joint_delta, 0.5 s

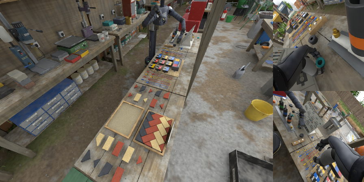R joints 14 80 33 97 109 -107 -29, 371 -480 423, 0 1 -100, 71 71 0, 27, tips 15 26 124, 23 68 126, 7 68 125, -10 40 66, -21 39 59. L joints 58 21 -83 82 80 -49 -33, 492 -42 17, 0 0 -100, -7 100 0, 37, tips 15 -18 125, 24 -71 126, 6 -70 126, -10 -40 66, -21 -39 59. Torso joints 732. Base. Camera 1362 -2132 959, -49 49 -72, 75 66 -5

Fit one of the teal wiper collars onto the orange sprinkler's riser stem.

R500500500500500500500501t500500500m500500500r500500500l500500500 L501500500500500499501482t501485498i499508499m500506498r500500495l502500495 B500500500
